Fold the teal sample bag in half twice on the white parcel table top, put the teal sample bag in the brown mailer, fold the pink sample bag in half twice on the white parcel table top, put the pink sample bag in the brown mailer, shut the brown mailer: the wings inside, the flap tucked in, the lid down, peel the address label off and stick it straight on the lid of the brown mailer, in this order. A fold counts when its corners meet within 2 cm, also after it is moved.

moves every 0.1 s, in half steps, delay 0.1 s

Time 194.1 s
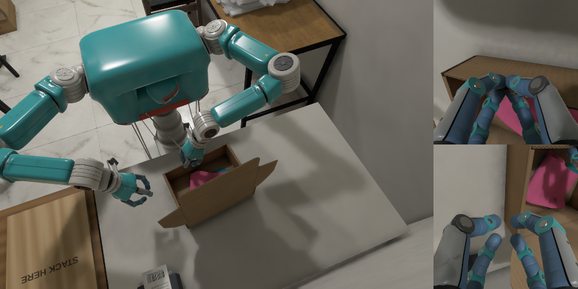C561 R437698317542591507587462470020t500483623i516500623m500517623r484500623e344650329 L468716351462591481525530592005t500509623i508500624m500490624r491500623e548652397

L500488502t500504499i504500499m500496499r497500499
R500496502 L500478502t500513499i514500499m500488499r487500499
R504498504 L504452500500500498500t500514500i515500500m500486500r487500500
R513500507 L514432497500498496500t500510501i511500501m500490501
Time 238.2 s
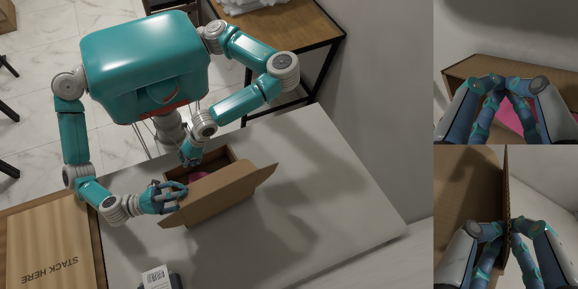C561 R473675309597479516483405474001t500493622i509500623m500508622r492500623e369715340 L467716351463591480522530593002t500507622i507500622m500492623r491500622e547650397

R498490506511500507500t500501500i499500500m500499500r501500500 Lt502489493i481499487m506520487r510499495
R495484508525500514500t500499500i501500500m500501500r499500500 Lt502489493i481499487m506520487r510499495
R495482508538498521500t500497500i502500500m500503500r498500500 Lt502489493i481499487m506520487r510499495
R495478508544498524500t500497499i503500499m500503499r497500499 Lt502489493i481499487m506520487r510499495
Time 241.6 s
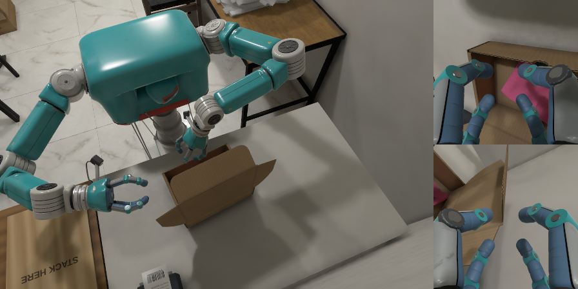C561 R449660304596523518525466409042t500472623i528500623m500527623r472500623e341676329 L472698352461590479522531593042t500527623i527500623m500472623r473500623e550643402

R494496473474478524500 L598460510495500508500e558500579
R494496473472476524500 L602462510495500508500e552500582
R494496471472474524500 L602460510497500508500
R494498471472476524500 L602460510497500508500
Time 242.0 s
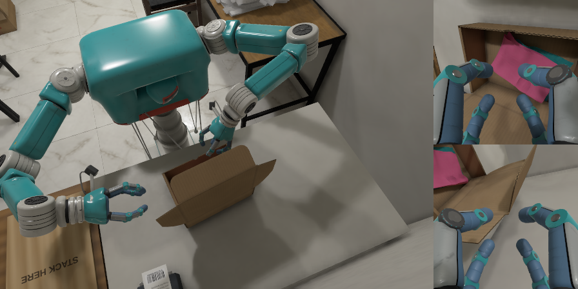C561 R447660297584546529550455426042t500472623i528500623m500527623r472500623e353666325 L497687354455586476520536591042t500527623i528500623m500472624r472500623e565643423

R494496473472476524500 L600460508495500510500
R492498473472476524500 L600462510495500508500
R494498473474476524500 L600460508495500508500
R496500474474478524500 L600460504495500508500e511500543
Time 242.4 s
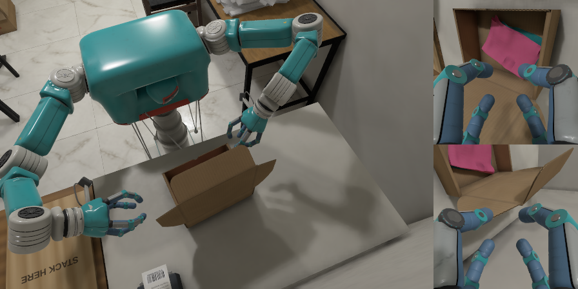C561 R446661292570564532568452445042t500472623i528500623m500527623r472500623e363658324 L516680356450582473517540590042t500527623i528500623m500472624r472500623e570644434

R498502478476480522500 L595462493497500508500e504498522
R499506482481484517500 L586462479498500506500
R505514486487490511500 L578462458
R511522491494496506500 L569464437
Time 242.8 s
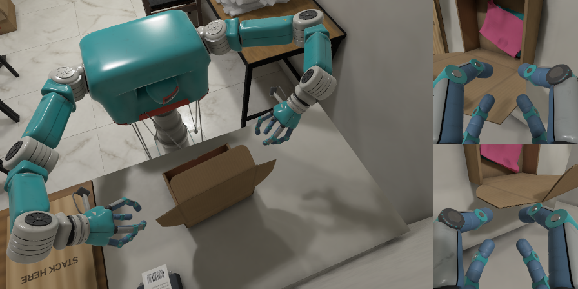C561 R445663287555578530582456463042t500472623i528500623m500527623r472500623e377649325 L539671351446579471515543589042t500527623i528500623m500472624r472500623e570645437

R513522493 L555468434
R510516495 L540474445
R506506500 L525484468
L509492489
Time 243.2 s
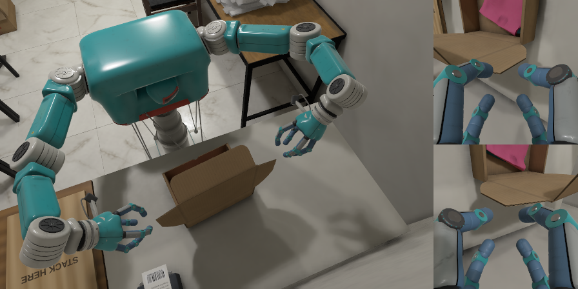C561 R448667285554579529583457464042t500472623i528500623m500527623r472500623e379650325 L548666340445579472516543589042t500527623i528500623m500472624r472500623e566645425

R500498504
L500496502
hold
R504504506498500500500 L492506497498500500500
R511520515 L479522492498502500500
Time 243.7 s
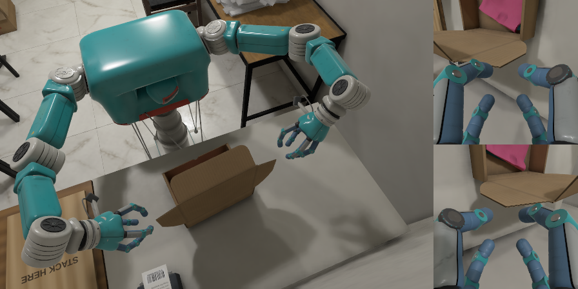C561 R448668285554579529583457464042t500472623i528500623m500527623r472500623e379651325 L549666339446579471515543589042t500527623i528500623m500472624r472500623e565645422

R519536520498502498500e474528494 L469536488498502500500e502512496
R526548522 L463546483498502500500e500512494
R532550525 L459550483
R534548521 L463548483
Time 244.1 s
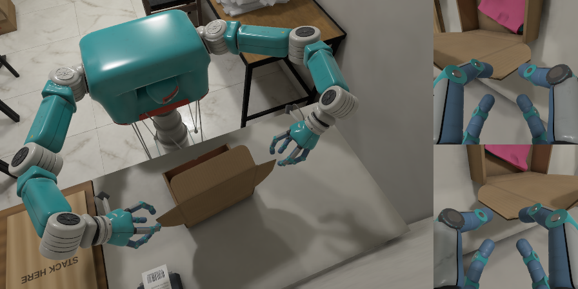C561 R452675289555579528582455464042t500472623i528500623m500527623r472500623e375656324 L543673336446579471517544588042t500527623i528500623m500472624r472500623e566647422

R529538516 L471538486
R521528514 L477528492
R511516509 L484516497
hold
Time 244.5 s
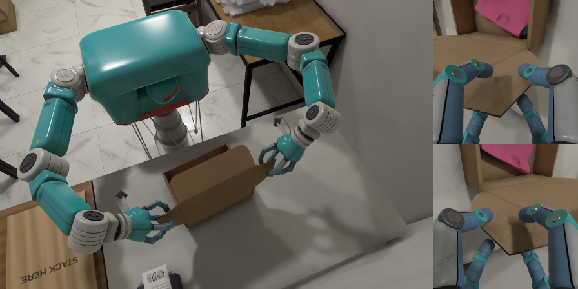C561 R458685293555579528582455464042t500472623i528500623m500527623r472500623e377662323 L536683332446579471517544588042t500527623i528500623m500472624r472500623e565651419

R500498502
R500496502
hold
Rt500505500i496500500m500496500r504500500 Lt500495500i495500500m500506500r504500500
hold
Rt500505500 Lt500495500i495500500m500506499r504500500
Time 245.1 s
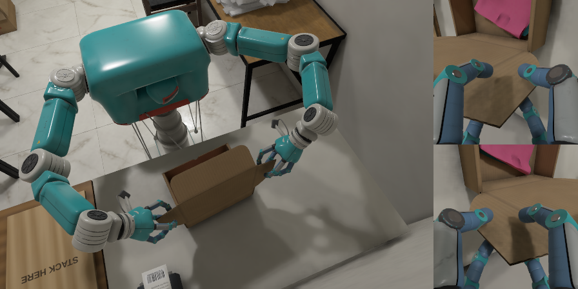C561 R459686293555579528582455464040t500473623i527500623m500527623r472500623e377663323 L535684332446579471517544588040t500526623i527500623m500473624r473500623e565651419

Rt500505500i496500500m500496500r504500500 Lt500495500i495500500m500506499r505500500
Rt500504500m500496500r504500500 Lt500495500i495500500m500506500
Rt500505500i496500500m500496500r504500500 Lt500495500i495500500r505500500
Rt500505500i496500500m500496500r504500500 Lt500495500i495500500m500505500r505500500
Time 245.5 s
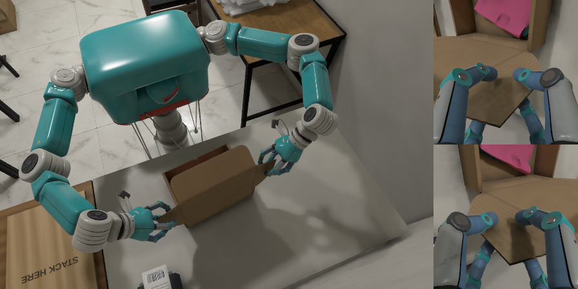C561 R459686293555579528582455464029t500480623i523500623m500522623r477500623e377663323 L535684332446579471517544588026t500519623i521500623m500480623r478500623e565651419

Rt500505500i496500500m500496500r504500500 Lt500495500i495500500m500506500r505500500
Rt500505500i496500500m500496500r504500500 Lt500495500i495500500m500506500r505500500
Rt500505500i496500500m500496500r504500500 Lt500495500i494500500m500506500r505500500
Rt500505500i496500500m500496500r504500500 Lt500495500i494500500m500506500r505500500
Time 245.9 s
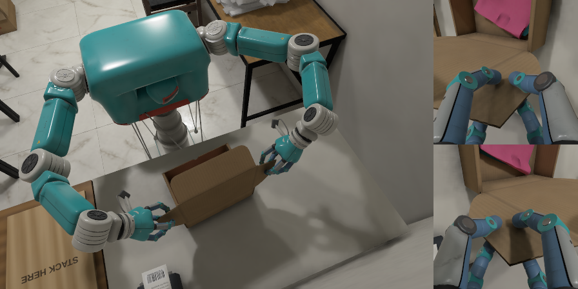C561 R459686293555579528582455464018t500486623i518500623m500517623r482500623e377663323 L535684332446579471517544588014t500513623i515500623m500486624r484500623e565651419

Rt500505500i496500500m500496500r504500500 Lt500495500i494500500m500506500r505500500
Rt500505500i496500500m500496500r504500500 Li494500500m500501500r505500500
Rt500505500i496500500m500495500r505500500 Lt500500499i494500500m500501499r505500500
Rt500500499i496500500m500495500r505500500 Lt500499499i497500499m500503498r502500499
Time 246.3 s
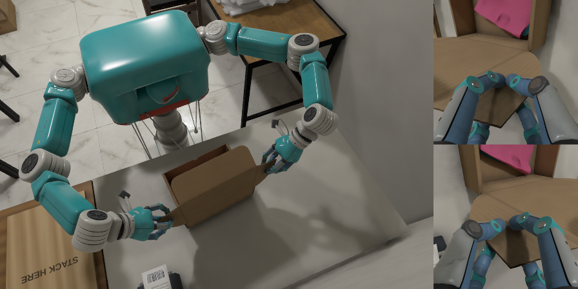C561 R459686293555579528582455464008t500492624i513500623m500513623r486500623e377663323 L535684332446579471517544588007t500509624i509500624m500489625r489500624e565651419

Rt500499499i496500500m500501500r505500500 Lt500491495i489500493m500514493r510500494
Ri495500500m500501499r500500499 Lt500485492i481500487m500522487r518500488
Ri495500500r499500499 Lt500481489i475500482m500527482r523500484
Ri495500500 Lt500483489
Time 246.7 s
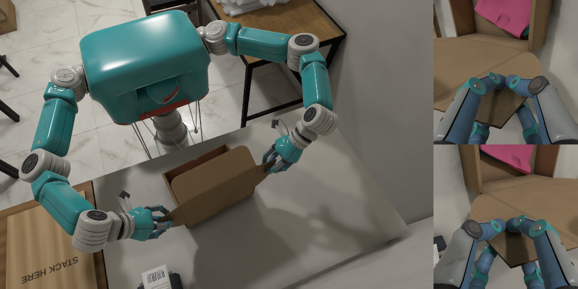C561 R459686293555579528582455464009t500491623i509500623m500512623r488500623e377663323 L535684332446579471517544588002t500507623i507500623m500492623r491500622e565651419

Rt500506497i492500495m500491496r510500496 Lm500525483
Rt500512493i484500489m500482491r519500490
Rt500516490i478500483m500476485r525500484
Rm500479486r523500485
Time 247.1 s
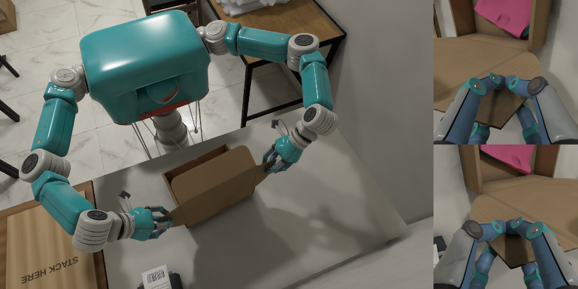C561 R459686293555579528582455464002t500493622i507500622m500509622r492500622e377663323 L535684332446579471517544588002t500507623i507500623m500492623r492500622e565651419

hold
Ri479500485m500481487r521500486
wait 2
R495496508498512500500 L495498508498490500500
R493496513498526500500 L493498515498476498500
R490496523498540498500 L486498523496462498500
R490498527498550496500e424500502 L482498525496452500500
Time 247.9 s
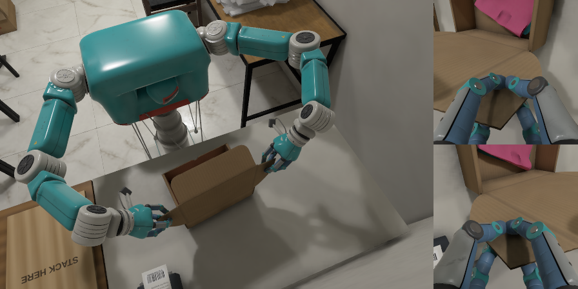C561 R459686294557579522578455457002t500493622i507500622m500509622r491500622e372664323 L535684333449579466509545589002t500507623i507500623m500492623r492500622e567651423

R491498533498554496500e429492504 L480498524496448500500e512464555
R495498534498554496500 L476498524496446500500e504462544
R499500534498554494500i479499485m501481487r522499485 L474500522496446502500e501468534
R501502534498554494500i479499485m501481487r522499485 L473500518494446502500
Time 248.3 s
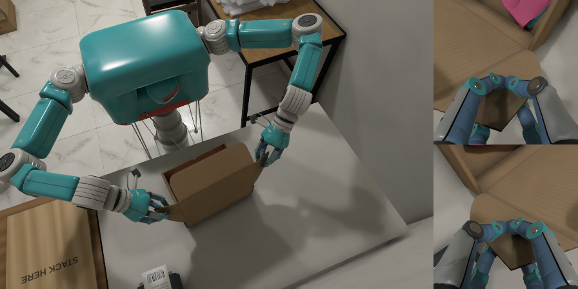C561 R457686299563578496555452431002t500494622i507500622m500509622r491500622e358663324 L531684338467578447476548585001t500507623i507500623m500492623r492500622e570644435

R505502533500554494500i480499485m502481487r522499485 L471500514494446502500
R507502533500556494500i480499485m502481487r522499485 L469500512496446504500
R512502531500556494500i480499486m502481487r522499485 L467500507496446504500
R514502529500554494500t501514491i480499486m502481487r522499485 L467500505494446502500
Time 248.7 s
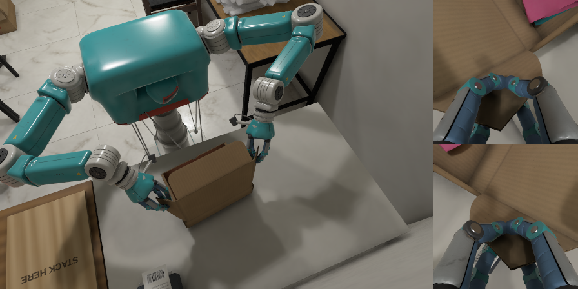C561 R458687306557574466516449415002t500493622i507500622m500509621r491500622e357659324 L525685341493575434441550563001t500507623i507500623m500492623r492500622e568638435

R516502527501554492500t501514491i479499485m502481487r522499485 L468500501494446502500
R520502526499554492500i479499485m502481487r522499485 L468498497494446504500e469488433
R522502524499554492500t501514491i479499485m502481487r522499485 L470498496492446503500e462488427
R522502522501554492500t501514490i479499485m502481487r522499485 L470498494492448503500e454492422
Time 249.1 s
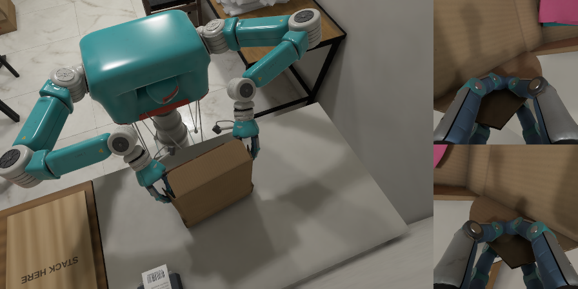C561 R460687310545571447482449416002t500493622i507500622m500509622r492500622e366658323 L521685341516572433422551536002t500507623i507500623m500492623r492500622e564636426

R521506518499550490500t501514490i479499485m502480487r522499485 L471500492490452503500e454496426
R517510511491540487500t501514490i479499485m503480487r522499485 L470506494484458499500t500484490i476500482r521500486
R508524495477514482500t501514491i479499486m503480487r522499485 L472520496473476490500
R500536474464490479500t501514491i479499486m503480487r522499485 L474532496461494483500
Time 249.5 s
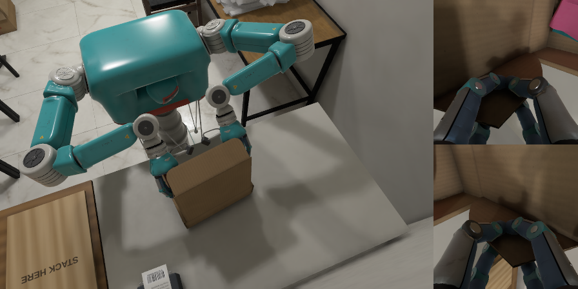C561 R463688313529566431450449430002t500493622i507500622m500509622r492500622e381659324 L516686341539567437414551501002t500507623i507500623m500492624r492500622e555635411

R497544460460478479500t501514490i479498485m503480486r522498485e442546493 L475540490458502479500
R498548452460476477500t501515490i479498485m503480486r522498485e436548497 L475544484458506477500e474578446
R498550450460474477500t501515490i480498485m503480486r521498485 L476546480460508477500e480604450
R498550454462474479500t501515490i480498485m503480486r521498485e465536505 L477548480462508477500e481610462
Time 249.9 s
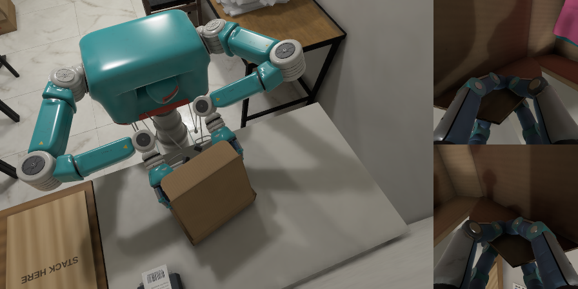C561 R463695305546538420446440441003t500493622i507500622m500509622r492500622e371668323 L512694338549538422423561482002t500507623i507500623m500492624r492500622e549646400

R499542466467480483500t501515491i480498486m503480487r521498486e459558509 L479540486467506481500e482594474
R500532480475486488500t501515491i480498486m504480487r521498486e471568512 L485530491477504486500e485572485
R501520490487492493500t501515491i480498486m504480487r521498486 L491518493487504491500e491540493
Rt501515490i480498486m504480487r521498486 Lt500482488i474501480m501524483e494514498
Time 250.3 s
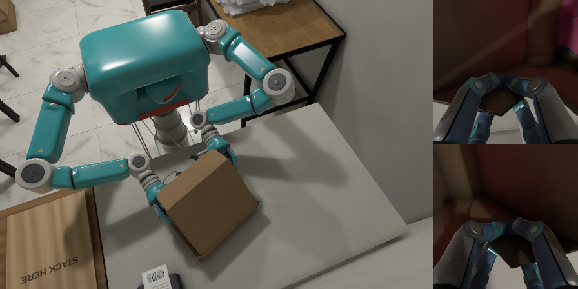C561 R462704297561510421445434449003t500493622i507500622m500509622r492500622e361680325 L508702335550510414432567468003t500508624i508500624m500492624r491500622e545667394

Rt501515490i480498486m504480487r521498486 L496500498500502500500
Rt501515490i480498486m504480487r521498486
Rt501515490i480498486m504480487r521498486
Rt501515490i480498486m504480487r521498486 Lt500486492i479501486m501519489r516501490
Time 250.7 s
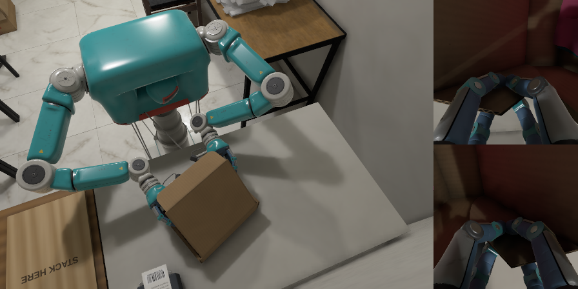C561 R462705296562509422445434449003t500493622i507500622m500509622r492500622e361680325 L508703335550509414433567468003t500508624i508500624m500492624r491500622e545667394

Rt501515490i480498486m504480487r521498486 L496500500500504498500t500495498i492500496m500507497r506500497e508508505
Rt501515490i480498486m504480487r521498486 L498498502502506496500t500501500i501500500m500499500r499500500e511510509
R504500502498500502500t501515490i480498486m504480487r521498486 L500498502502508496500t500502500i502500500m500498500r498500500
Rt501515490i480498486m504480487r521498486 L500498502502508494500t500503500i503500500m500497500r497500500e511508511
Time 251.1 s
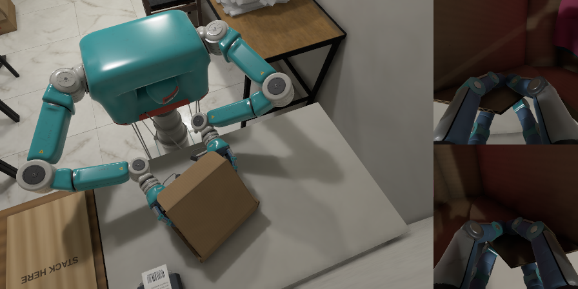C561 R462705296562509422445434449003t500493622i507500622m500509622r492500622e361680325 L508703336548509413433568470006t500510624i509500624m500490624r490500623e546668395

Rt501515490i480498486m504480487r521498486 L500498502t500504499i504500499m500496499r496500499
Rt501515490i480498486m504480487r521498486 L502496502502502496500t500512499i512500499m500488499r487500500e511516511
Rt501515490i480498486m505480487r521498486 L502496502502502496500t500518499i519500499m500479498r476500500e511516511
Rt502515490i480498486m505480487r521498486 L502498502502502496500i516500500m500478498r475500500e509512509
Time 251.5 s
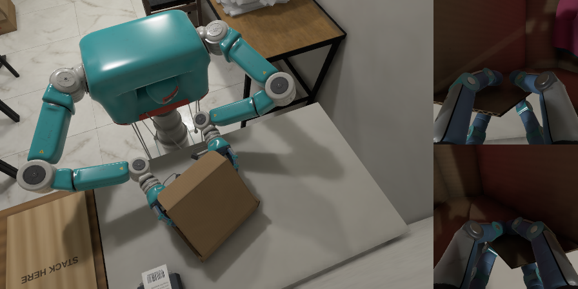C561 R463705297562509422445433449002t500493622i507500622m500509621r492500622e361681325 L508703336545509411434571474029t500522623i520500623m500479623r478500623e549671397

Rt502515490i481498488m505481487r521498486 L502496502500502496500m500487499r487500500e509510509
Rt502515490i482498488m505481488r521498486 L502498504500502496500m500498500r499500500e509510509
Rt502515490i481498487m505481487r521498486 L502498504502502498500m500503501r505500501e505512508
Rt502515490i479498485m505481487r521498486 L500498506502502498500e507512509
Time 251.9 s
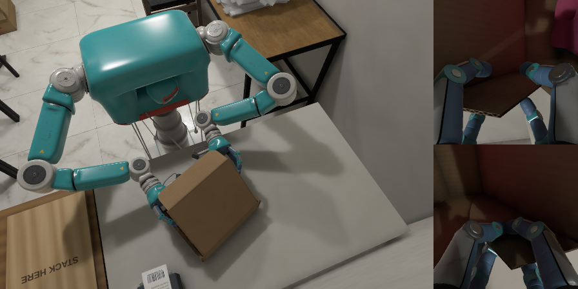C561 R463705297562509422446433450002t500493622i507500622m500509621r492500622e361681325 L509703336544509411435572475049t500530623i529500623m500468622r467500623e550673399

Rt502515490i480498486m505481488r521498486 L495496512r503500500e507518509
Rt502515490i481498487m505481488r520498486 L492496519e502522506
Rt502515490i481498487m505481488r520498486 L485494533e500530506
Rt502515490i481498487m505481488r520498486 L478492546e496540506
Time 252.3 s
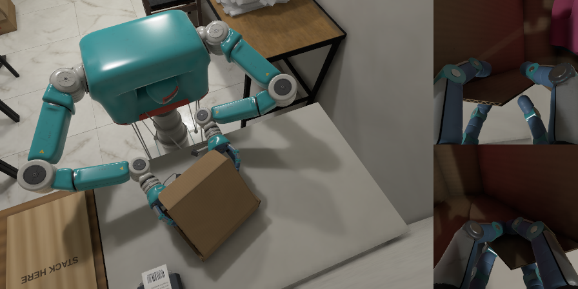C561 R463705297562509422446433450002t500493622i507500622m500509621r492500622e361681325 L507703341543510410436573477046t500530623i530500624m500470623r470500623e552678401

Rt502515489i481498487m505481487r520498486 L476490552e497566516
Rt502515490i481498487m505481488r520498486 L478490552498498500500e491618539
Rt502515490i482498488m505481488r520498486 L498488550498488500500e479660569
Rt502515490i481498488m505481488r520498486 L527486544498474500500e461662583
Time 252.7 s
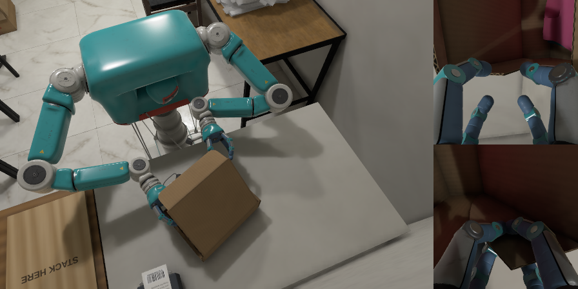C561 R463705297562509422446433450002t500493622i507500622m500509622r492500622e361681325 L502701351544510411436573476046t500530623i530500624m500470623r470500623e551692405

Rt502515490i481498487m506481488r520498486 L541486541498468500500e450634578
Rt502515490i481497488m506482488r520498487 L547486534504466504500e439606563
Rt502515490i482497488m506482488r520498487 L555486520511464511500e422590546
Rt502515490i482497488m506482488r520498487 L552492496522474522500e420564520
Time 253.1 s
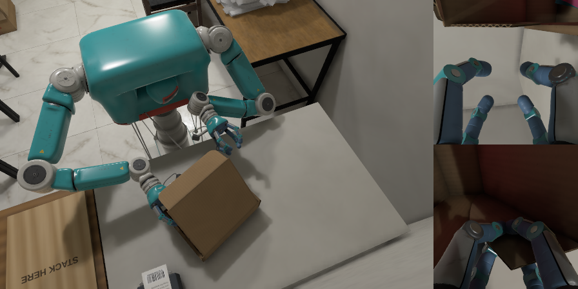C561 R463705297562509422446433450002t500493622i507500622m500509622r492500622e361681325 L512699359564514424441572464046t500530623i530500624m500470623r470500623e540722421

Rt502515489i481497487m506482487r520497486 L542496471532492531500e427536488
Rt502515490i482497488m506482488r520497487 L537498459532516527500e457516489
Rt502515490i482497488m506482488r520497487 L537502459527538516500
Rt502515490i482497488m506482488r520497486 L541502463521552508500
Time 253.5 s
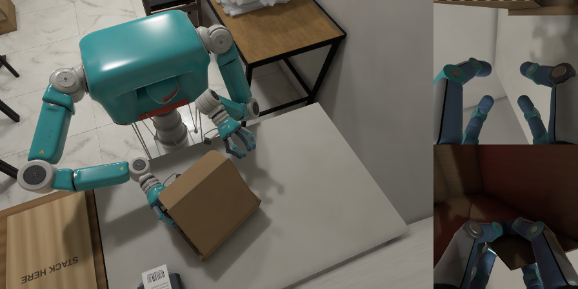C561 R462705296562509422446433450002t500494622i507500622m500509621r492500622e361681325 L522700352553545428426566486046t500530623i530500624m500470623r470500623e527731423

Rt502515490i482497488m506482488r520497486 L543502465516560501500
Rt502515490i482497488m506482488r520497487 L541504465516564499500
Rt502515490i482497488m506482488r520497487 L541504465516566499500
Rt502515490i482497488m506482488r520497487 L539504463516566501500
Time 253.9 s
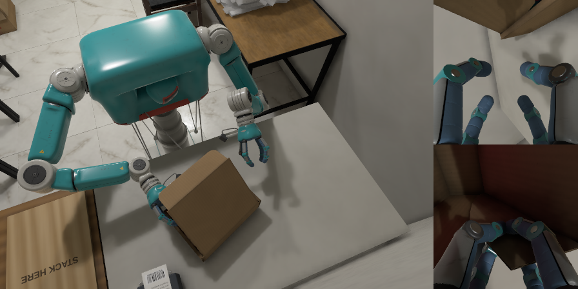C561 R463705297562509422446433450002t500494622i507500622m500509621r492500622e361681325 L530701344521554419427564524046t500530623i530500624m500470623r470500623e536729428

Rt502515490i482497488m506482488r520497487 L539504463516566501500
Rt502515490i482497488m507482488r520497487 L539504463516566499500
Rt502515490i482497488m507482488r520497487 L541504463516564499500
Rt502515490i482497488m507482488r520497487 L535500463516562503500
